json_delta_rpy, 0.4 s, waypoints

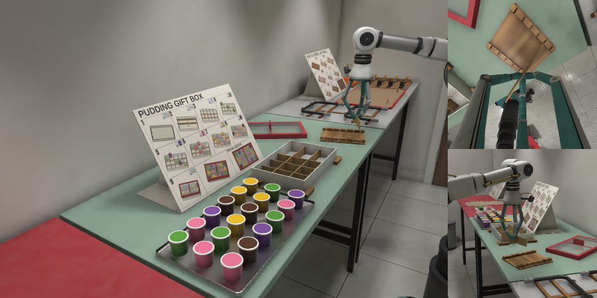R 386 -448 104, 0 0 -100, -92 -39 0, 0, tips 0 -7 199, 4 3 199, -5 3 199. Base. Camera 157 882 482, 50 -78 -37, -85 -52 -4

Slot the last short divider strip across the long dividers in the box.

{"arm": {"position": {"x": 47.2, "y": 128.4, "z": -0.8}, "rotation": {"roll": 1.4, "pitch": 0.1, "yaw": 29.8}, "grip": 0.05, "thumb": {"thumb_x": 0.0, "thumb_y": 13.7, "thumb_z": -5.7}, "index": {"index_x": -14.3, "index_y": -10.3, "index_z": -7.5}, "middle": {"middle_x": 15.7, "middle_y": -10.6, "middle_z": -7.7}}}
